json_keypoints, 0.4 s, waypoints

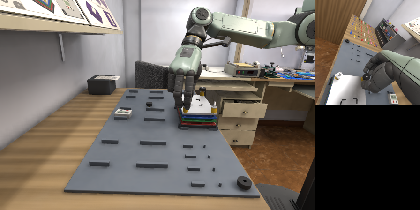R 559 184 98, 0 0 -100, 30 95 0, 27, tips 19 33 149, 31 79 150, 8 79 150, -14 48 80. Base. Camera 570 716 281, 14 -92 -36, -99 -16 3
{"arm": {"points": [558.9, 183.7, 217.5, 552.4, 161.7, 97.4, 566.4, 206.6, 97.7], "thumb": [19.0, 32.8, 149.0], "index": [30.8, 78.8, 149.8], "middle": [8.1, 79.1, 150.0], "ring": [-13.5, 48.1, 79.5]}, "base": [0.0, 0.0, 0.000]}

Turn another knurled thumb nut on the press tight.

{"arm": {"points": [560.3, 183.8, 218.4, 559.1, 171.7, 98.5, 561.2, 195.2, 98.4], "thumb": [19.1, 41.0, 149.1], "index": [30.8, 72.4, 149.8], "middle": [8.0, 70.9, 150.1], "ring": [-13.5, 48.1, 79.6]}, "base": [0.2, 0.0, 0.000]}
